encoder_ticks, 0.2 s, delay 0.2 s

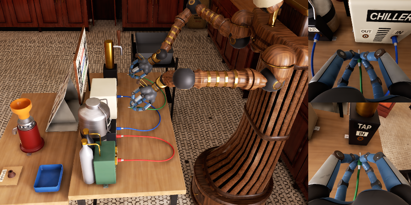R joints 64 103 -130 115 15 -44 -129, 755 -477 84, 75 -17 -65, -50 -78 -37, 16, tips 0 -17 175, 13 0 174, 4 19 177, -17 -5 176. L joints 8 96 -121 103 40 -74 -108, 759 -79 86, 73 4 -68, 52 -69 51, 16, tips 0 15 175, 12 0 174, 3 -20 176, -18 4 176. Torso joints 292. Base. Camera 813 1415 1216, -10 -80 -59, -99 10 4
2781,3220,574,3352,2218,1542,579,16,0,-17,175,13,0,174,4,19,177,-17,-5,176,2136,3143,673,3216,2505,1211,821,16,0,15,175,12,0,174,3,-20,176,-18,4,176,292,0,0,2048

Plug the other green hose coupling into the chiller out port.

2714,3230,554,3234,2321,1639,515,1,0,-17,174,13,0,173,0,12,172,-12,0,172,2117,3126,691,3085,2577,1318,697,1,0,16,175,11,0,173,0,-13,173,-12,0,173,290,0,0,2048
